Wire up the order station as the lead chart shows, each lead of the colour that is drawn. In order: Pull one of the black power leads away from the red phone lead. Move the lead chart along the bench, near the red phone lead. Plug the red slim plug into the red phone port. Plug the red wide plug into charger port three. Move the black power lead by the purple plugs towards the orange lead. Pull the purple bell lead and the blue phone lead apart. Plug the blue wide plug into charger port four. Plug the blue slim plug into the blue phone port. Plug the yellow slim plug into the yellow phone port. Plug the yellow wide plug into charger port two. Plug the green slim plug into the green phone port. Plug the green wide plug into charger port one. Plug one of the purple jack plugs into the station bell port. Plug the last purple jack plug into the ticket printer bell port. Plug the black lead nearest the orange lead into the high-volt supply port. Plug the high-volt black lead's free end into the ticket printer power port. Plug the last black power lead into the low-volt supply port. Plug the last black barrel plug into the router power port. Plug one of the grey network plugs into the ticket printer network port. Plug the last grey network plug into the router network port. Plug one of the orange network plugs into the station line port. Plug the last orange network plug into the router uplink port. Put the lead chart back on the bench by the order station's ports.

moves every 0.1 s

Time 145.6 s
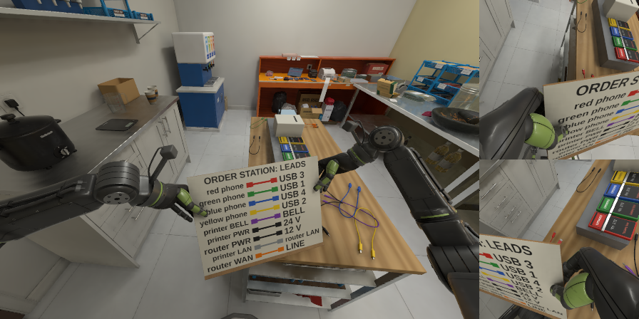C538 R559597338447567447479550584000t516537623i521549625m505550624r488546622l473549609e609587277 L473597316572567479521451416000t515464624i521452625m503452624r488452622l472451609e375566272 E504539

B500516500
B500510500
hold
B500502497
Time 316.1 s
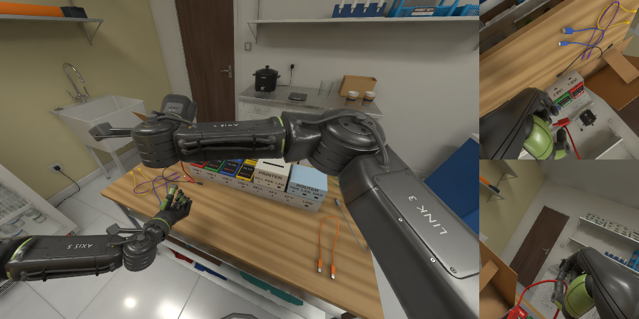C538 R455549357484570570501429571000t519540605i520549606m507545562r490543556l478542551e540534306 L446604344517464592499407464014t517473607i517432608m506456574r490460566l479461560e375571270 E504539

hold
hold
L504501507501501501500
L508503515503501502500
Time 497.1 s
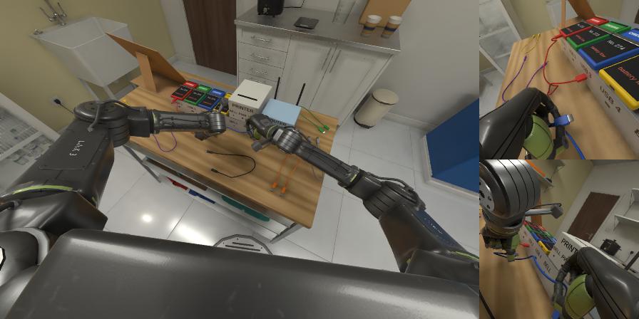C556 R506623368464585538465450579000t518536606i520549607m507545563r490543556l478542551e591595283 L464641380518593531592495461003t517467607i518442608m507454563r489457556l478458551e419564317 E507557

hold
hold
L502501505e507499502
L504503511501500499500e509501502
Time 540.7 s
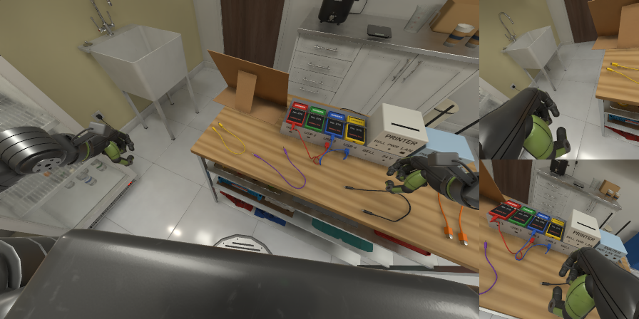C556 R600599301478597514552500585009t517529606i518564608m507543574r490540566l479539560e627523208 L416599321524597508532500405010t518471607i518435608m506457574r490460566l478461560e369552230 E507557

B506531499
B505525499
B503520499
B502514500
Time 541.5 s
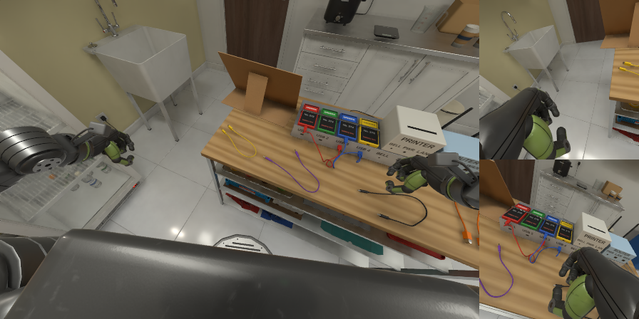C556 R600599301478597514552500585009t517529606i518564608m507543574r490540566l479539560e625523208 L416599321524597509532500405010t518471607i518435608m506457574r490460566l478461560e366552231 E507557

hold
hold
hold
hold
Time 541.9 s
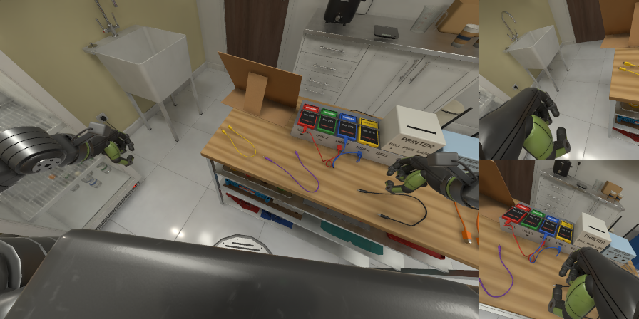C556 R600599301478597514552500585009t517529606i518564608m507543574r490540566l479539560e625523209 L415599321524597509532500405010t518471607i518435608m506457574r490460566l478461560e367552231 E507557

hold
R493503507500501501500
R484506514501503501500
R475509521502504502500
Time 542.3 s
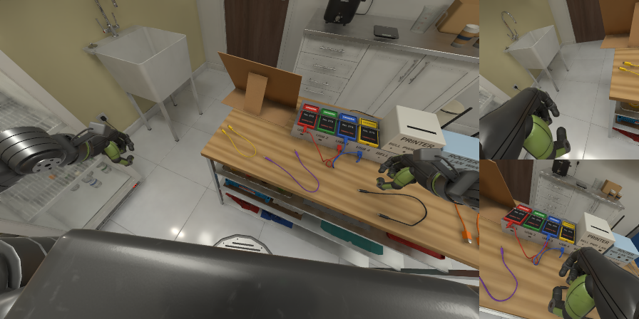C556 R595601305477596515554499584010t517529606i518564608m507543574r490540566l479539560e628528213 L415599321524597509532500405010t518471607i518435608m506457574r490460566l478461560e366552231 E507557

R468512527502505503500
R464514531501505503500
R462515532501505502500
R461515532501505502500
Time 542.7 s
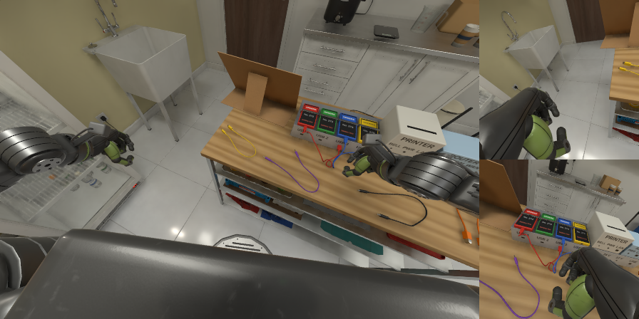C556 R579607318474595519560500580010t517529606i518564608m507543574r490540566l479539560e633554233 L415599321524597508532500405010t518471607i518435608m506457574r490460566l478461560e366552231 E507557

R461514533500506502500
R461514532499505502500
R460514532499504502500e470543555
R460514532498504501500e466534553
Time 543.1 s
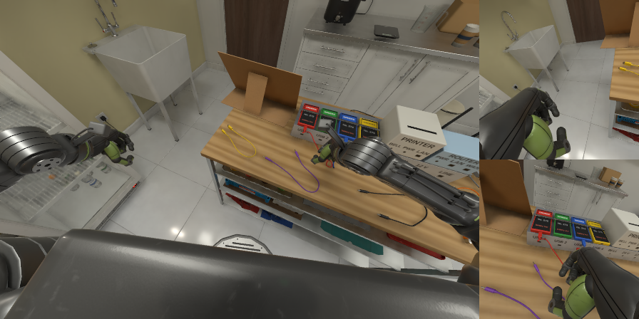C556 R562614332473594520566503575010t517529606i518564608m507543574r490540566l479539560e623578258 L415599321524597508532500405010t518471607i518435608m506457574r490460566l478461560e367552231 E507557

R461514532498504500500
R461514532498504500500
R461514531497503500500
R461514531497502499500
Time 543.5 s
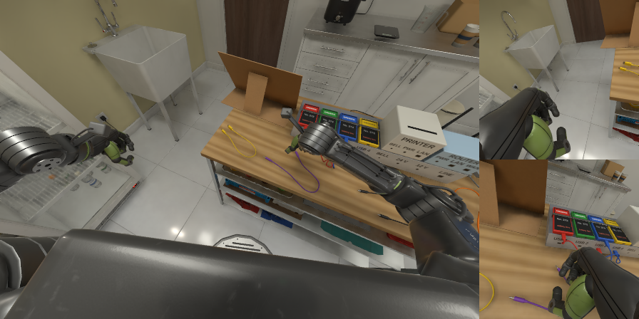C556 R545620346474595517570506571010t517529606i518564608m507543574r490540566l479539560e605589277 L416599321524597508532500405010t518471607i518435608m506457574r490460566l478461560e367552230 E507557

R462513531498502498500e457507535
R461513531498502498500e456503533
R461513531498502497500e453501529
R462514531499501496500e451499526
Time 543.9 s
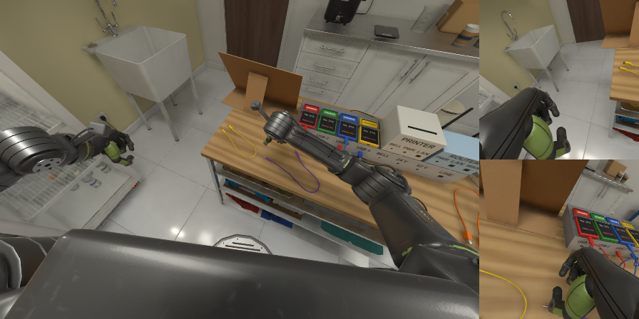C556 R528627360479597514572506569010t517529606i518564608m507543574r490540566l479539560e585591291 L416599321524597508532500405010t518471607i518435608m506457574r490460566l478461560e367552230 E507557

R462514531499501496500e450496523
R463514530499501495500e448494520
R465514528500500495500e448491516
R474519521500500496500e457494509
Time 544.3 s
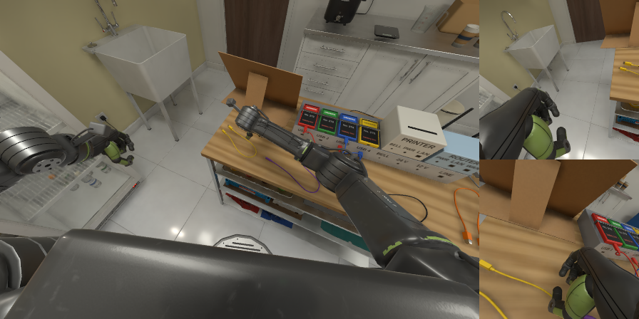C556 R512634373487598512573501569010t517529606i518564608m507543574r490540566l479539560e562588300 L416599321524597508532500405010t518471607i518435608m506457574r490460566l478461560e367552230 E507557

R484522513e470495506
R493522506501500499500e485496503
R500517502e495496502
R501510499e498498501
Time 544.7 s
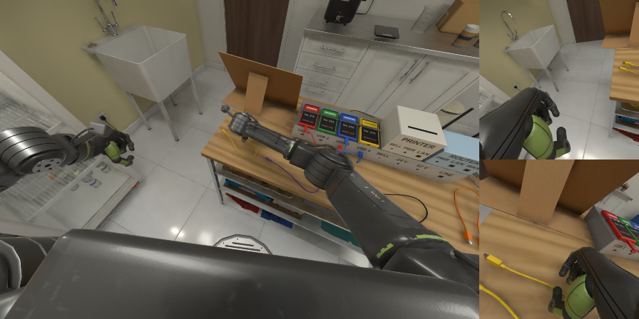C556 R509643376489599513573500569010t517529606i518564608m507543574r490540566l479539560e554586302 L416599321524597508532500405010t518471607i518435608m506457574r490460566l478461560e367552230 E507557

R501502499
hold
hold
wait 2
R502498498
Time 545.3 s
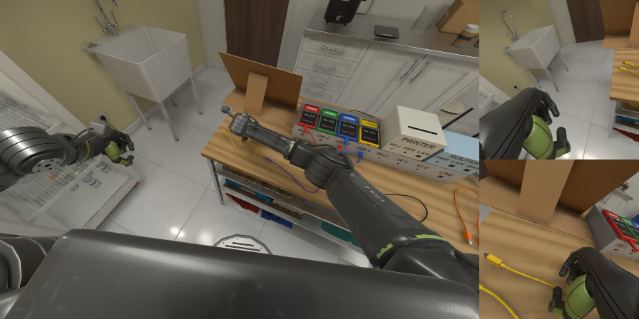C556 R509643376488599513573500569010t517529606i518564608m507543574r490540566l479539560e554586302 L416599321524597508532500405010t518471607i518435608m506457574r490460566l478461560e367552230 E507557

hold
hold
hold
R500506498e498499500
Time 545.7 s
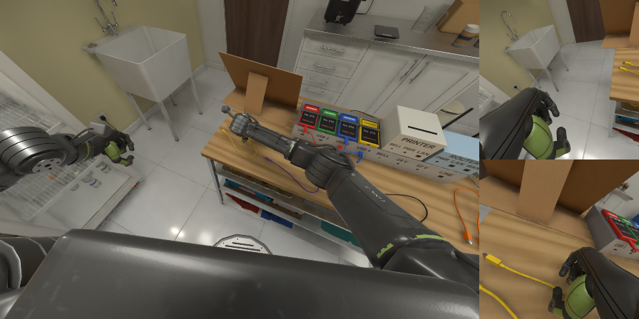C556 R510643376488599513573500569010t517529606i518564608m507543574r490540566l479539560e554586302 L416599321524597508532500405010t518471607i518435608m506457574r490460566l478461560e367552230 E507557

R500513498e497498501
R500514498e496500500
R500512499
R501510499
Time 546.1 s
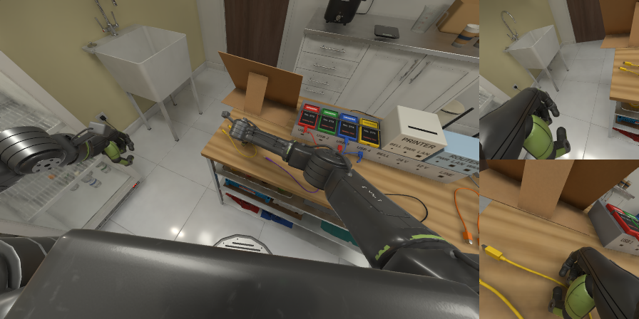C556 R509649375488599513573500569010t517529606i518564608m507543574r490540566l479539560e553586302 L416599321524597508532500405010t518471607i518435608m506457574r490460566l478461560e367552230 E507557

R502508499
R501505498
hold
Rt500500501
hold
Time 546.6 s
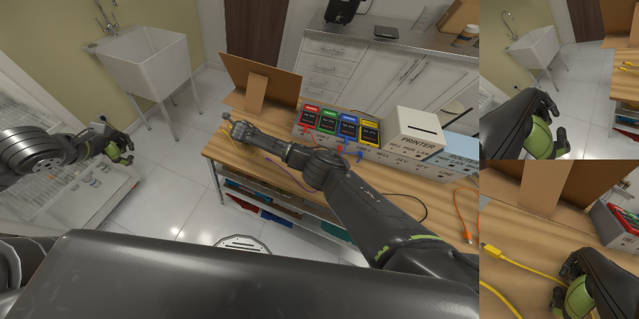C556 R509650376488598513573499569009t517530606i518564607m507543574r490540566l479539560e552587302 L416599321524597508532500405010t518471607i518435608m506457574r490460566l478461560e367552231 E507557

Rt500504501i500496501
Rt500504501
Ri500496500
Rt500503500i500495500
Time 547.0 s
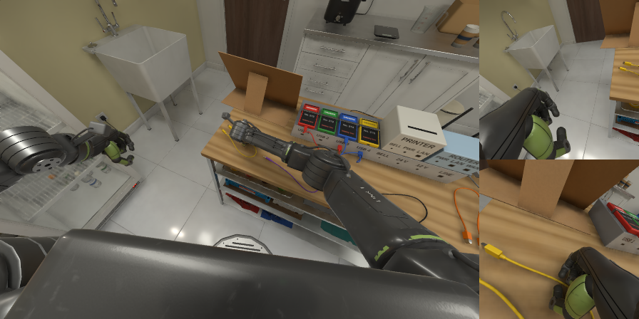C556 R509650376488598513573499569004t517533606i518561607m507543574r490540566l479539560e552587302 L416599321524597508532500405010t518471607i518435608m506457574r490460566l478461560e367552231 E507557

hold
Ri500496501
Rt500502501i500496501
Rt500502501i500496501
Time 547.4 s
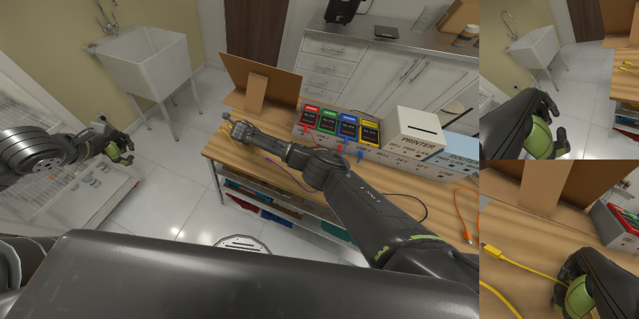C556 R509650376488598513573499569000t518535606i519555607m507543574r490540566l479539560e552587302 L416599321524597508532500405010t518471607i518435608m506457574r490460566l478461560e367552231 E507557

R501503498t500503501i500496501
Rt500503500i501496500
Ri501496500
Rt500502500i501496499
Rt500503500i500496499
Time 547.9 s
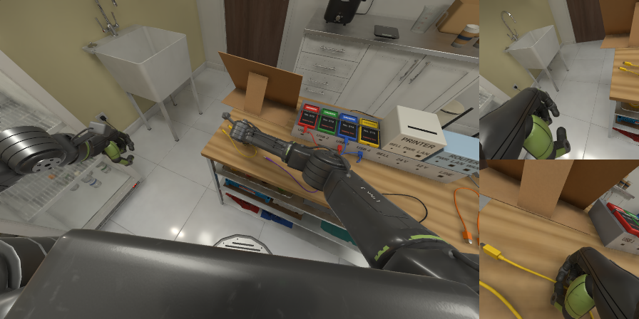C556 R509650376488598513573499569000t518538606i519551608m507543574r490540566l479539560e552587302 L416599321524597508532500405010t518471607i518435608m506457574r490460566l478461560e367552231 E507557

Rt500499500i499500500
Rt500503498i500496498m500500499r500500499l500500499
Rt501507497i502493496m500500497r500500497l501500497
Rt501509496i502491495
Rm500500497r500500497l501500497
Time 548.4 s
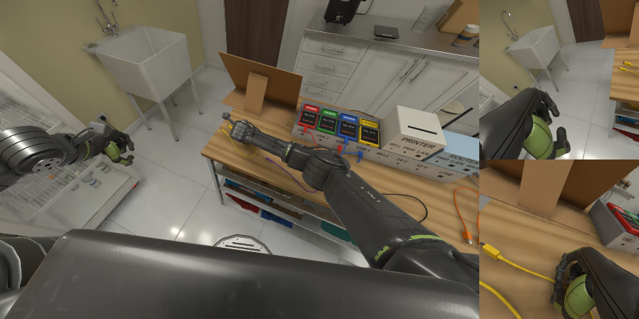C556 R509650376488598513573499569000t519538606i521551607m507543571r490540563l479539557e552587302 L416599321524597508532500405010t518471607i518435608m506457574r490460566l478461560e367552231 E507557

Rm500500497r500500497l500500498
Rm500500497l500500498
Rm500500497r500500497l500500498
Rm500500497l501501498
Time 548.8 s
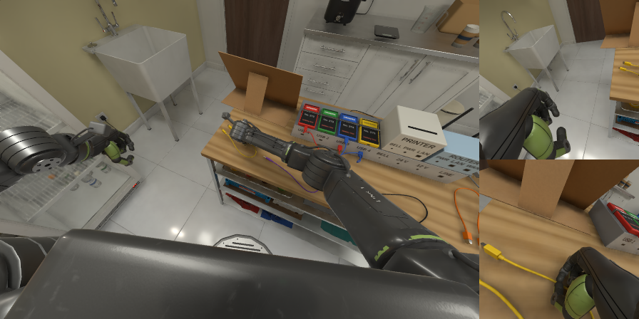C556 R509650376488598513573499569000t518538606i519551607m507543567r490540560l479539554e552587301 L416599321524597508532500405010t518471607i518435608m506457574r490460566l478461560e367552231 E507557

R501500497m500500497r500500497l500501498
R501496497m500500497l500501498
R501493498r499501498
R501490499t501510495m500501498l500501498
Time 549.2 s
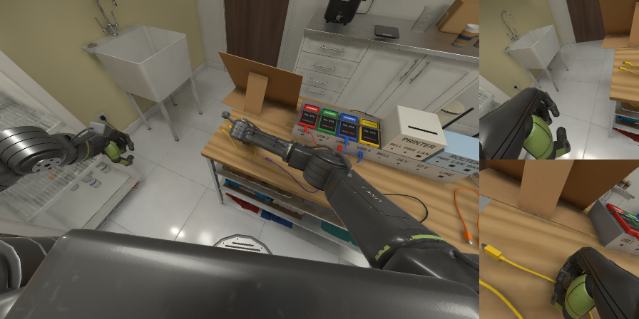C556 R509649375488599513573500569000t518538606i519551608m507544564r490541558l479541552e553586301 L416599321524597508532500405010t518471607i518435608m506457574r490460566l478461560e367552230 E507557

R501489499t500507497i501494496r500501499e502493503
R501488499t500505498i501496498m500501499r500501499l500501499e503491504
R501483499r500502499e504490505
R500479499i501495497
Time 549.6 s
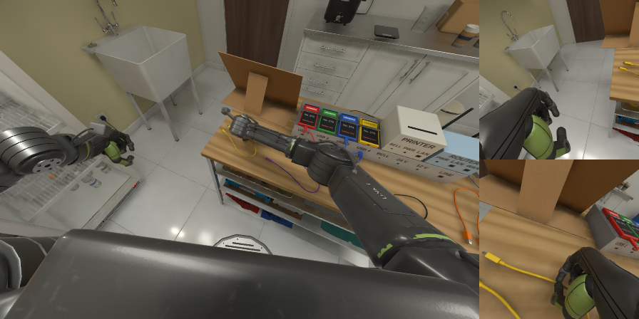C556 R509643375489599513573500569000t518538607i519551608m507545563r490542556l478542551e555583303 L416599321524597508532500405010t518471607i518435608m506457574r490460566l478461560e367552230 E507557

R501478500
R501482499
R501489499
Rm500500501l500500501
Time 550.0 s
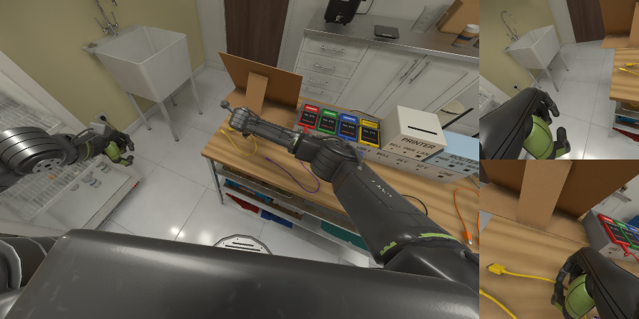C556 R509637375488599513573500568000t518538607i519551608m507545563r490543556l478542551e557581304 L416599321524597508532500405010t518471607i518435608m506457574r490460566l478461560e367552230 E507557

hold
hold
hold
hold
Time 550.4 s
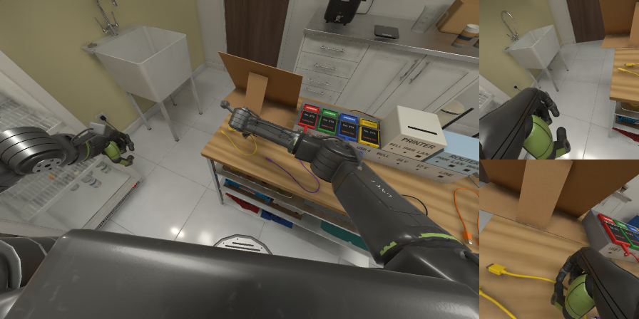C556 R509637375488599513573500568000t518538607i519551608m507545564r490543556l478542552e556581304 L416599321524597508532500405010t518471607i518435608m506457574r490460566l478461560e367552230 E507557

R501490497500498500500
R500481496500496500500
R500473496500494501500
R501469495500492501500
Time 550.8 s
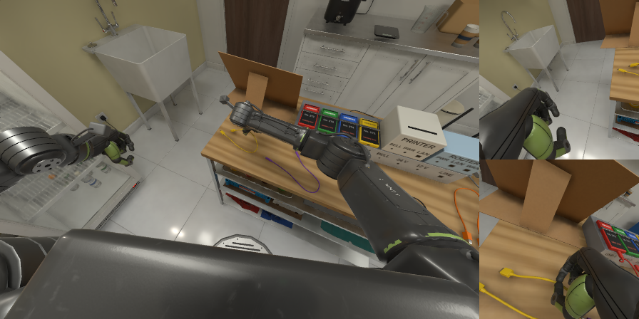C556 R509628374487598512568500573000t518538607i519551608m507545564r490543556l478542552e560579305 L416599321524597508532500405010t518471607i518435608m506457574r490460566l478461560e367552230 E507557

R501465494500491500500e515484505
R500463493500491500500e514482505
R499462493500490500500e513482504
R499461492500489500500
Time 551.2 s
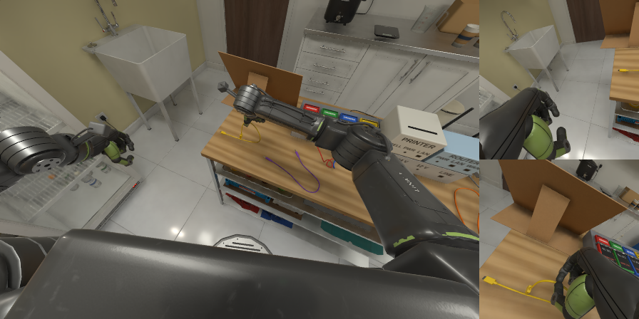C556 R509613371486599510556500583000t518538607i519551608m507545564r490543556l478542552e567571307 L416599321524597508532500405010t518471607i518435608m506457574r490460566l478461560e367552230 E507557

R500461491500489500500
R499460490500488500500
R499460490500488500500
R499461489500488500500e512480501
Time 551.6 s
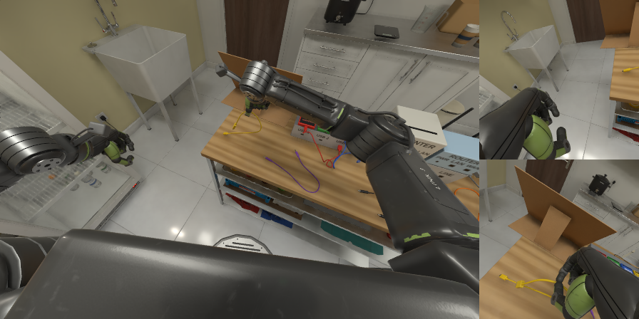C556 R508596367485599507541500591000t518538607i519551608m507545564r490543556l478542552e572564308 L416599321524597508532500405010t518471607i518435608m506457574r490460566l478461560e367552230 E507557

R499461489500488501500
R499460490500488501500
R499460490500488500500
R499461489500488500500
